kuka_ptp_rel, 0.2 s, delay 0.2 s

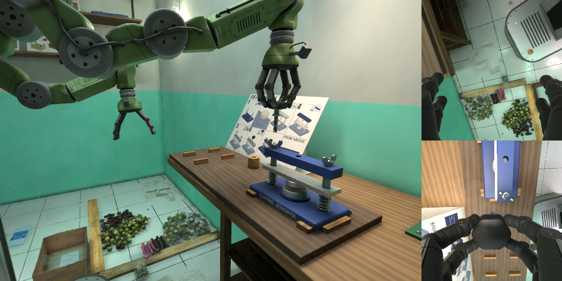R joints 32 34 60 20 117 152 -81, 553 -488 258, 0 0 -100, -97 25 0, 30, tips 19 -23 146, 18 23 146, -18 24 146, -18 -25 146. L joints -19 -44 80 76 136 138 117, 383 59 114, 3 -16 -99, -85 52 -11, 126, tips 18 74 147, 18 -74 147, -18 -74 147, -18 74 147. Torso joints 725. Base. Camera -7 -824 304, 66 71 -23, 73 -68 0

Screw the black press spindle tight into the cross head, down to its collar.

R: PTP_REL {A1 4.12, A2 1.20, A3 -2.55, A4 0.38, A5 1.89, A6 -2.32, A7 -2.21}
R: GRIP(15.1)
L: PTP_REL {A1 0.07, A2 0.04, A3 0.00, A4 -0.06, A5 0.02, A6 0.00, A7 -0.06}
